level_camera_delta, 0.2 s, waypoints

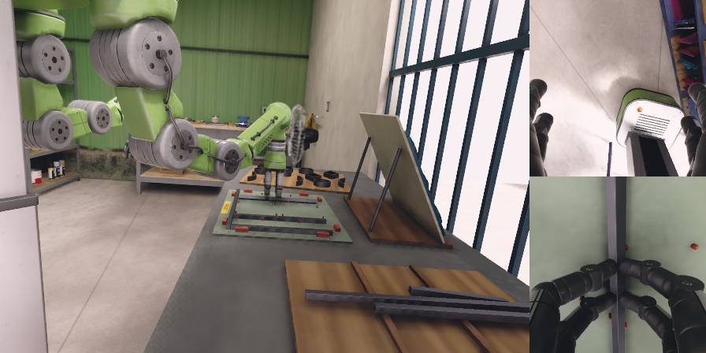R 45 289 1050, 0 100 1, -2 -1 100, 0, tips 18 -7 143, 18 9 144, -18 9 144, -18 -9 145. L -458 235 1295, 0 100 0, 93 0 -36, 126, tips 18 74 147, 18 -74 147, -18 -74 147, -18 74 147. Base. Camera 314, 1 21 98, 100 -7 0

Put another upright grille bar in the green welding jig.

R500503500499500500504t500491503i500505501m500505501r500494500 L500500500500500500500 B500500500
